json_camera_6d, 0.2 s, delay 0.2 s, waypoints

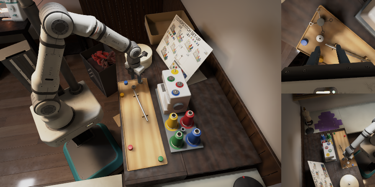R -28 -88 1047, 6 60 80, 77 49 -42, 42. Base. Camera 1762, -5 -60 -80
{"arm": {"position": [-0.028, -0.088, 1.047], "rotation": [0.640, -0.635, 0.433, 0.766, 0.485, -0.422], "gripper": 0.042}, "base": [0.000, 0.000, 0.000]}

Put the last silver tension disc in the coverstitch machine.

{"arm": {"position": [-0.047, -0.068, 1.110], "rotation": [0.630, -0.639, 0.442, 0.775, 0.482, -0.409], "gripper": 0.042}, "base": [0.000, 0.000, 0.000]}
